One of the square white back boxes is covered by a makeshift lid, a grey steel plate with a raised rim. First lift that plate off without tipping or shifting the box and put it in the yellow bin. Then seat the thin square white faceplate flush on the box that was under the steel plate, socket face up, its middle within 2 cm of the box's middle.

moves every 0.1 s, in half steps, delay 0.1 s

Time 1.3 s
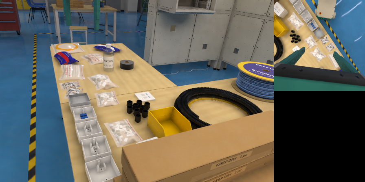C529 R448541469500600500407500536128e495483385

hold
R499508498
R497518492500502500500
R497538483500508500500
R496558474500516500500
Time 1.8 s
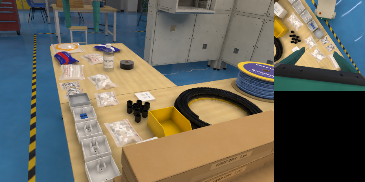C529 R448544468500600500407500538128e495484384

R496576467500524500500e513532471
R495582465500532500500
R495584465500534500500
R495584465500534500478
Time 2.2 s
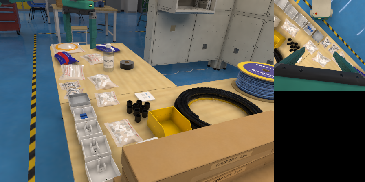C529 R447560461500600500417500555128e497490379

R494586468500536500500e509542476
R495588470500536500500e507542477
R495588473500534500500e506548480
R496586474500534500500e504554481
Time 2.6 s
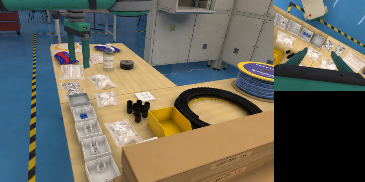C529 R446579454500600500434500575106e499500374

R497584476500534500500e503554482
R497582480500532500500e500554486
R496574486500526500500e498548489
R498562489500518500500
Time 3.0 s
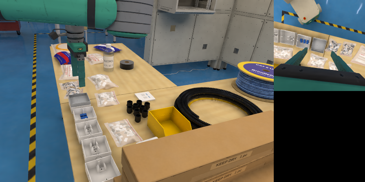C529 R445597449500600500454500589106e500512371

R497546492
R500532496500504500500
R501516497
hold
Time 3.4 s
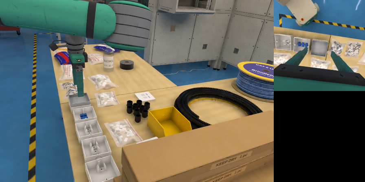C529 R445607448500600500460500592106e499519370

R500500500
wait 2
R500508500
R500518500
R500530500
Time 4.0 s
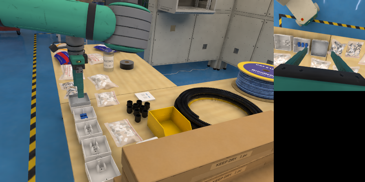C529 R445608448500600500460500592106e499520369

R500540500
R500542500e497520502
R500536500
R500526500
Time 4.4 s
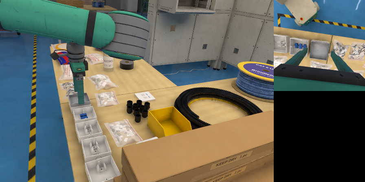C529 R445616448500600500460500592106e499525370

R500518500
hold
R500502500
R500500500500500500466
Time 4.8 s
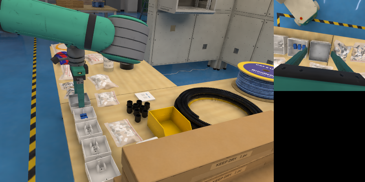C529 R445619448500600500460500592106e498527370

hold
hold
hold
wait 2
R500486500
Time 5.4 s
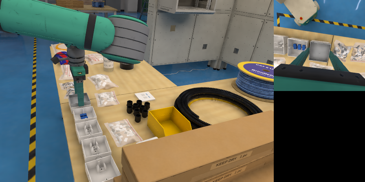C529 R445619448500600500460500592085e498527370

R500468500
R506442499
R516424492e508446483
R541428482500500500500e510442459
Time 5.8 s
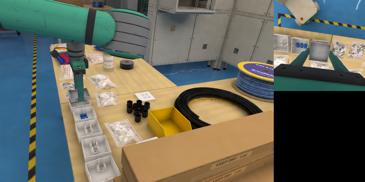C529 R446611447500600500460500592085e499523369

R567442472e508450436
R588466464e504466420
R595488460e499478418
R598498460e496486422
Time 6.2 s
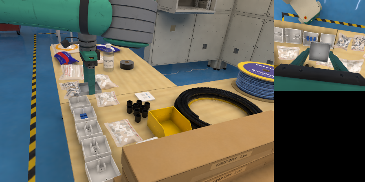C529 R462600441500600500460500592085e501513356

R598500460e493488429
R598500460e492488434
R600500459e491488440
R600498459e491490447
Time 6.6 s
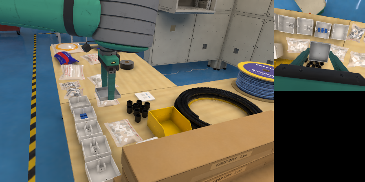C529 R482600433500600500460500592085e499511341

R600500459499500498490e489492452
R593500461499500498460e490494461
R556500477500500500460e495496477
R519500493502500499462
